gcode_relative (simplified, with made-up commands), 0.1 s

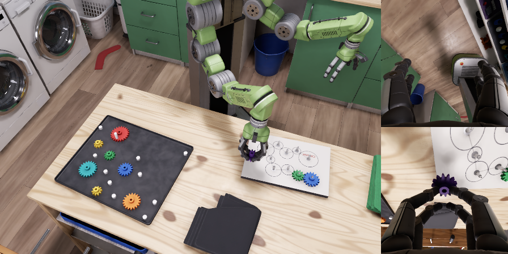R 547 -288 109, 16 -20 -97, 76 65 -1, 16, tips 19 -16 146, 18 16 146, -18 11 145, -18 -12 145. L 397 350 97, 0 0 -100, 0 -100 0, 126, tips 18 74 147, 18 -74 147, -18 -74 147, -18 74 147. Base. Camera 1037 -808 1148, -55 30 -78, 52 85 -4

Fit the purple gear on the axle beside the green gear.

T1 G91 G1 X11.7 Y12.8 Z0.2 A0.1 B0.1 C0.6 S1.8
T2 G91 G1 X0.1 Y0.3 Z-0.2
